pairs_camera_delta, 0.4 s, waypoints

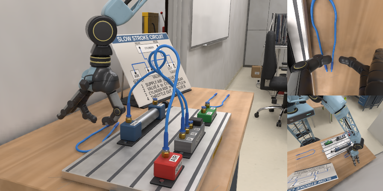R -135 83 888, -5 96 26, -92 -15 35, 19, tips 0 -21 158, 30 121 160, 0 21 160, -30 125 157. Base. Camera 319, 0 -97 -24

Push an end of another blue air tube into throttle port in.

position x=+0 y=+10 z=-1 rotation rx=+0.0 ry=+0.8 rz=+0.2 grip=-3 thumb thumb_x=+0 thumb_y=+1 thumb_z=-1 index index_x=+0 index_y=+2 index_z=-2 middle middle_x=+0 middle_y=-5 middle_z=-2 ring ring_x=+0 ring_y=-2 ring_z=+1 | base forward=+0 left=+0 turn_left=+0.0
